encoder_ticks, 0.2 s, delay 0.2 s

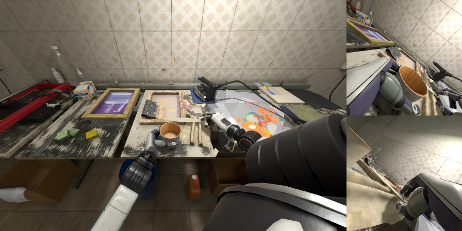R joints 118 141 -144 118 63 17 -10, 314 -503 34, 72 -12 -68, 67 -11 73, 26, tips 15 27 122, 23 68 123, 6 68 123, -9 31 78, -18 32 70. L joints 29 7 -68 104 0 -30 106, 375 -288 61, -14 -96 -26, -99 15 0, 93, tips 15 10 122, 21 -103 119, 4 -105 123, -13 -106 119, -28 -102 98. Torso joints 352. Camera 118 -61 469, 54 -54 -65, -71 -71 0
3393,3653,410,3394,2770,2239,1939,26,15,27,122,23,68,123,6,68,123,-9,31,78,-18,32,70,2378,2130,1273,3233,2052,1705,3253,93,15,10,122,21,-103,119,4,-105,123,-13,-106,119,-28,-102,98,352

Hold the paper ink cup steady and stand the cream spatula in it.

3436,3644,400,3381,2799,2211,1907,26,15,27,122,23,68,123,6,68,123,-9,32,77,-18,32,71,2374,2118,1273,3224,2045,1704,3252,89,15,3,122,21,-104,119,4,-97,123,-12,-97,120,-28,-97,101,352
